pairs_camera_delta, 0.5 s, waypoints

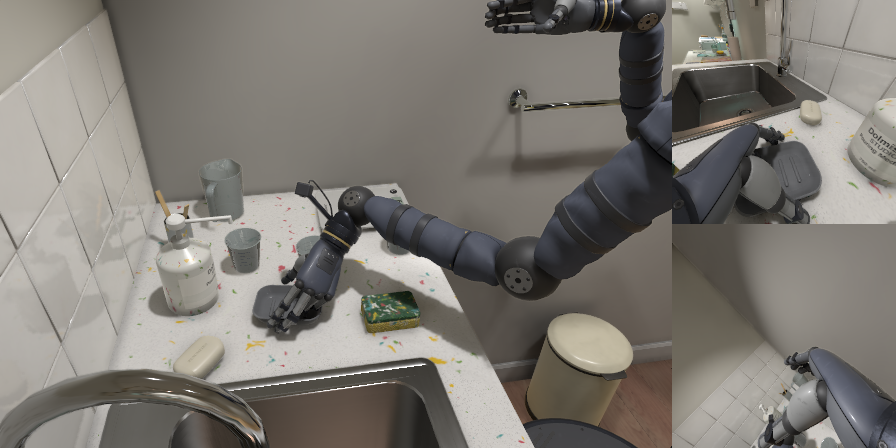R 314 -354 827, -81 44 -38, -58 -53 62, 96, tips 15 -12 123, 21 106 124, 4 106 125, -13 107 122, -28 104 102. L -99 140 882, -62 62 47, 6 -56 82, 96, tips 15 12 123, 23 -106 124, 6 -106 125, -10 -40 66, -21 -39 60. Camera 638, -1 -82 -57

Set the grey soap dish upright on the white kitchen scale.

R: position x=+0 y=+0 z=+0 | L: position x=+0 y=+0 z=+0 grip=-12 thumb thumb_x=+0 thumb_y=-13 thumb_z=+1 index index_x=+1 index_y=+6 index_z=+1 middle middle_x=+0 middle_y=+8 middle_z=+0 ring ring_x=+0 ring_y=+0 ring_z=+0 little little_x=+1 little_y=+0 little_z=+0
